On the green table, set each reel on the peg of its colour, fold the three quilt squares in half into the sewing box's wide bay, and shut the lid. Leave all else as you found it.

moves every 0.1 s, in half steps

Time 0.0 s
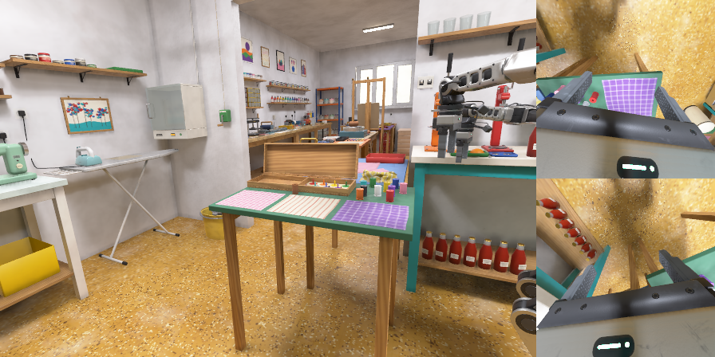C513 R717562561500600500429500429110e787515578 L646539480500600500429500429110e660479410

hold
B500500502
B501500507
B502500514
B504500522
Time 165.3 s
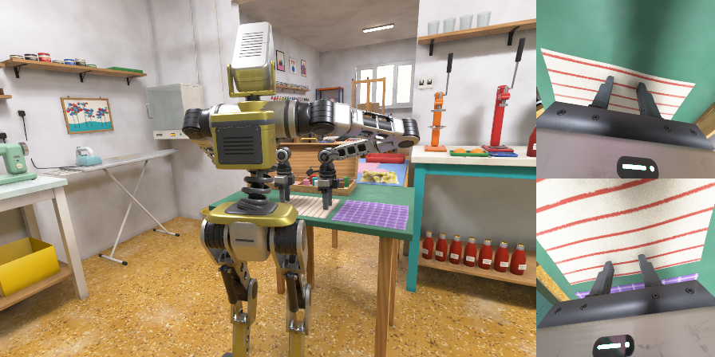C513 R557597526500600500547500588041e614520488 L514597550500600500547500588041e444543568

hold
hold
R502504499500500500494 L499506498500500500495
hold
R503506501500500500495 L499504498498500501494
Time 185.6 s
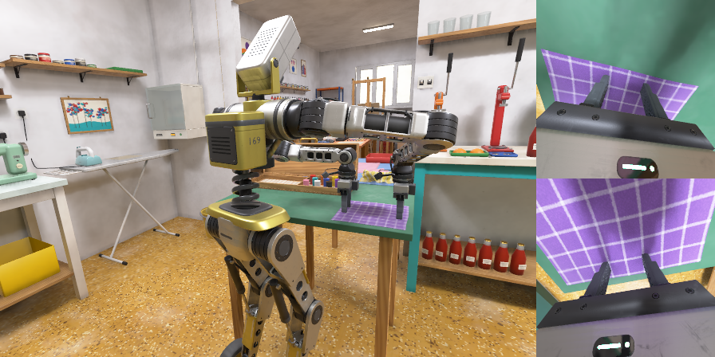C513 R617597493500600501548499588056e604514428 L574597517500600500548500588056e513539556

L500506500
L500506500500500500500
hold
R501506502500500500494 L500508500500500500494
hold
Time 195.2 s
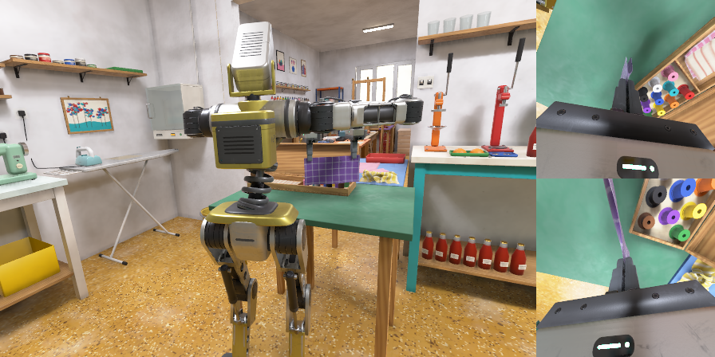C513 R593552557500600500497500600002e616502488 L544552556500600500497500600002e474507569

hold
hold
hold
hold
hold
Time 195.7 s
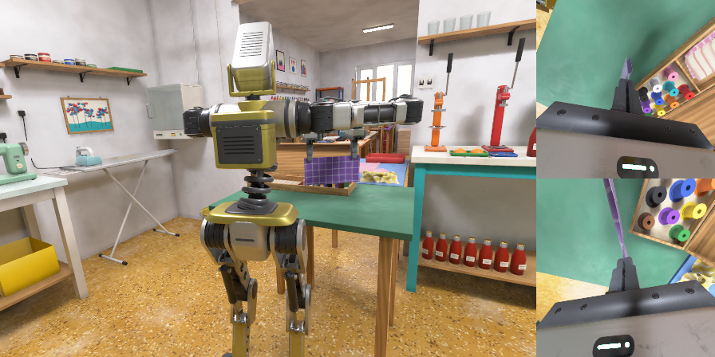C513 R593552557500600500497500600002e616502489 L544552556500600500497500600002e473507569

hold
hold
hold
hold
hold
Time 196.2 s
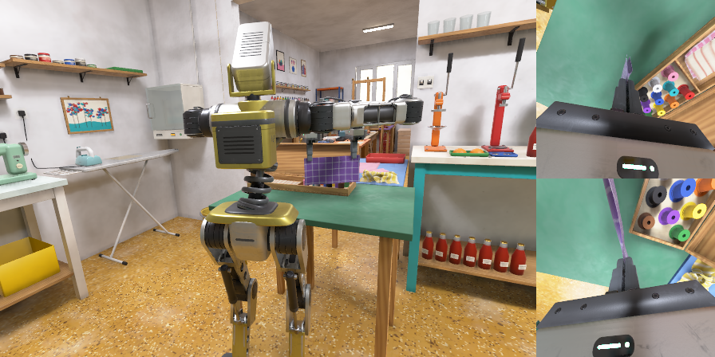C513 R593552557500600500497500600002e616502489 L544552556500600500497500600002e473507569

hold
hold
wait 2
R493500504 L494500505500502500500
R484500508500502500500 L484500512502504499500
R470500512502506499500 L471500523502506499500
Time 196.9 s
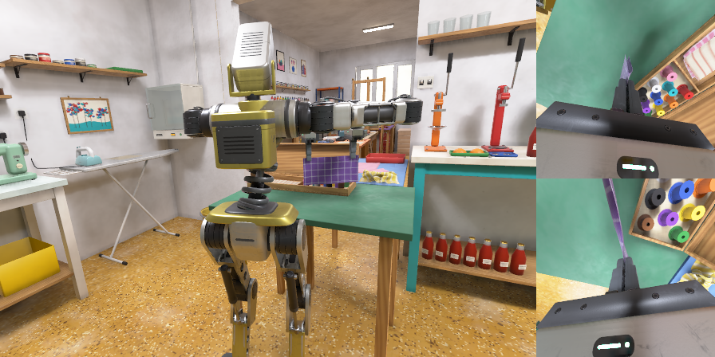C513 R591552558500600500498500600002e616502490 L542552558500600500498500600002e472508570

R460500518504508498500 L460500531504508500500
R451500522504510500500 L450502538504510500500
R445498525504512500500 L445502543504510500500
R444498526504512498500 L445500543504510500500
R444500526505510497500 L445500543504510500500
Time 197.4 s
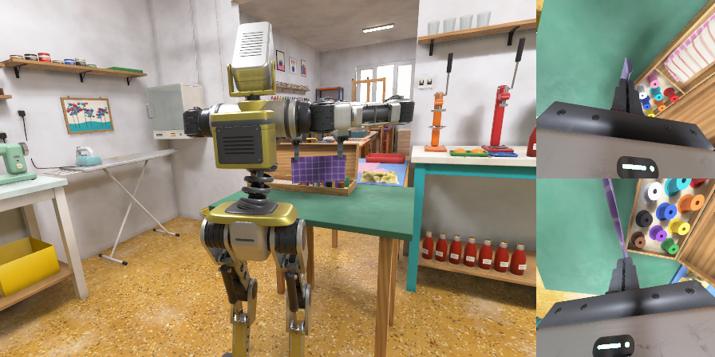C513 R578551564501600504508496600002e613502500 L529552568501600504507496600002e458508577

R443500524506510499500 L445500543504512500500
R443500524504512500500 L445500543504512498500
R444500526504512500500 L447500542504512498500
R444500526504510500500e477494547 L448502544504510500500
R443500524504510500500e476492546 L448502544504510500500
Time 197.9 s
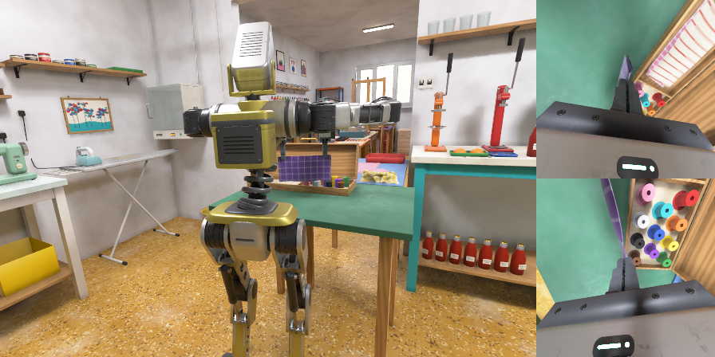C513 R562551571503600508518492598002e608502512 L514552580503600508518492598002e441509580

R444500526506512499500 L445500543504512500500
R444500526506512499500 L445500543504512500500e440492501
R444500526504512498500 L448500544506512499500
R443500524504512498500 L447500542504512500500
R441500525506510499500 L447498542504510500500
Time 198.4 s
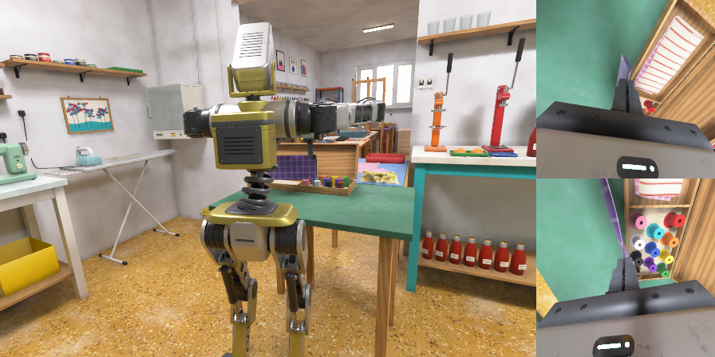C513 R546551577505599511529488595002e599501525 L499552592505599512529487595002e425508580

R441500525506510499500 L448498544504510498500
R443500524504512500500 L450500543505512497500
R444500526504512500500 L449500545506512499500
R444502528506512499500 L453500550506512499500
R449502532508516498500 L460500558506516499500
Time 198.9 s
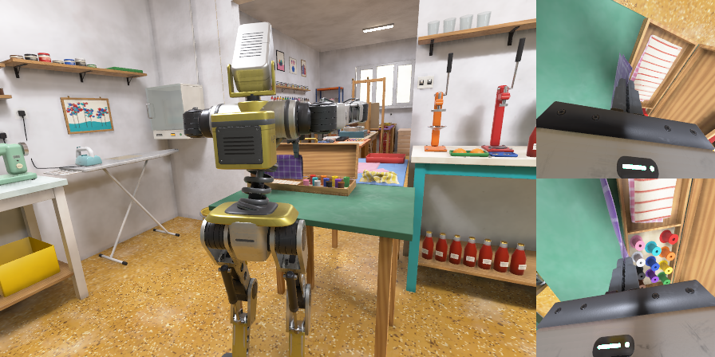C513 R531552584507598516539483591002e587501537 L486552604508598516539482590002e412508577

R454502538508516498500 L467502563508516498500
R467504550510510497500 L477502565512510496500
R483506560513504494500 L486504567513504494500
R499506565514502493500 L500504567514502493500
R511504566516500492500 L511506566516500492500e511500504
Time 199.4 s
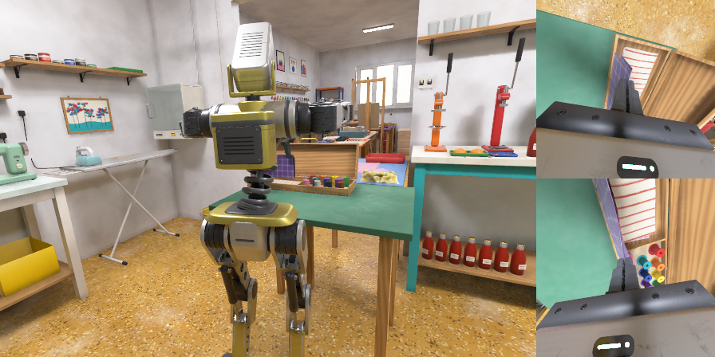C513 R523553599513596524546472585002e575501544 L480553622513596525545472585002e409509576

R521504565516500492500 L520506564516500492500
R528506562516500492500 L528504562514500493500
R532506560514500493500 L532506560514500493500
R532506560514500493500 L534506559514500493500
R532506560514500493500 L534506559514500493500
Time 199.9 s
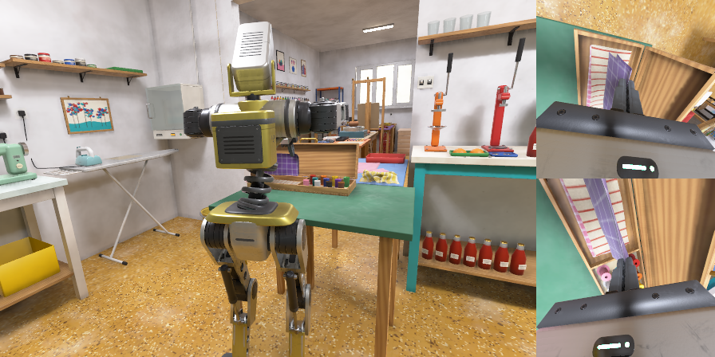C513 R530554614520591536544459580002e572502546 L486554637519591536543459580002e417511578

R532506560514498493500 L534506559516500492500
R533510557514498493500 L533510557513500491500
R528520553513500494500 L531518554512500492500
R520532541 L523530542
R516538528504500498500 L516538528
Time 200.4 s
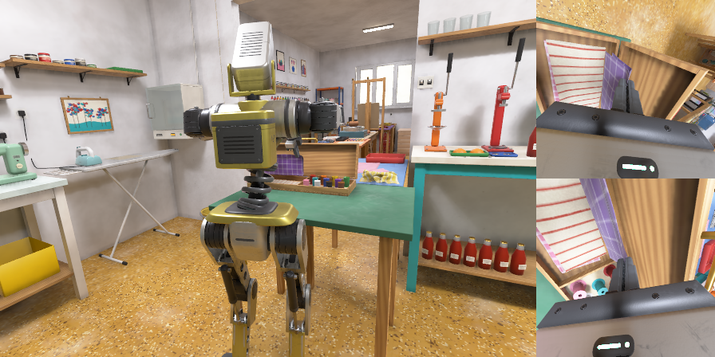C513 R539559631525585546540448575002e568505547 L495559654525585546541448575002e429514579

R511530517 L511532517
R505520511 L507522510
R502510504 L503510505502498499500
R500504500
hold
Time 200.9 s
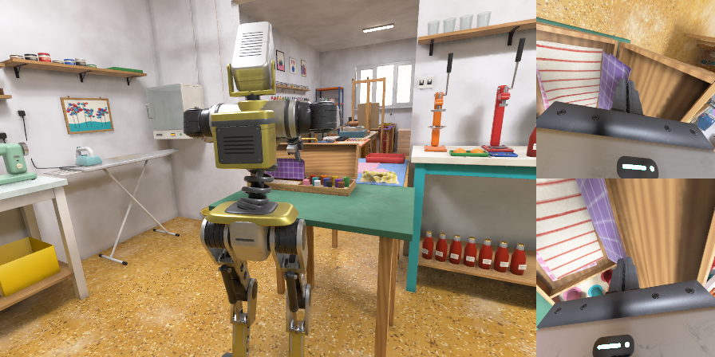C513 R540564633525585547540447575002e566508548 L497564657525585547540447575002e433516579

hold
hold
hold
hold
hold
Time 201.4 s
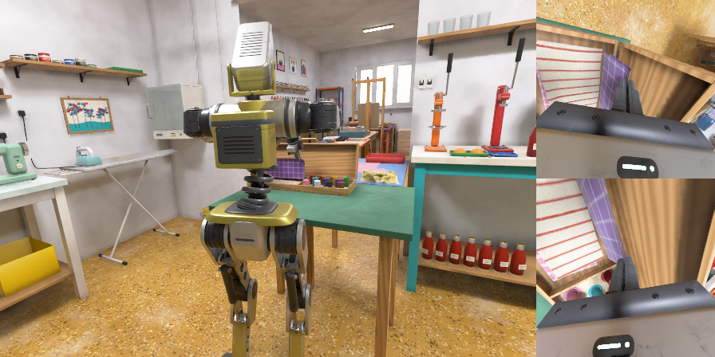C513 R540564633525585547540447575002e566508548 L497564657525585547540447575002e433516579

hold
hold
hold
R499504498 L499502498
R498508496 L498506496500502500500
